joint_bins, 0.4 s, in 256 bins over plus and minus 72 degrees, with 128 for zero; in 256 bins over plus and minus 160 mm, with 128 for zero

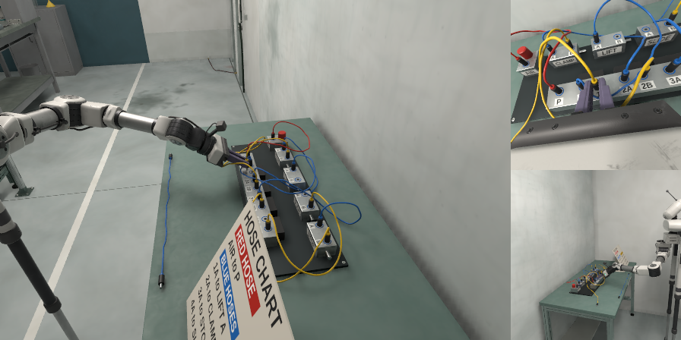R joints -79 79 99 110 141 40 -48, 846 160 81, 82 -7 -56, -7 -100 1, 12. Torso joints 687. Base. Camera 683 -739 648, 18 82 -55, 97 -23 -2

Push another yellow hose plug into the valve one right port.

132 128 127 125 127 128 128 1 128 128 128 128
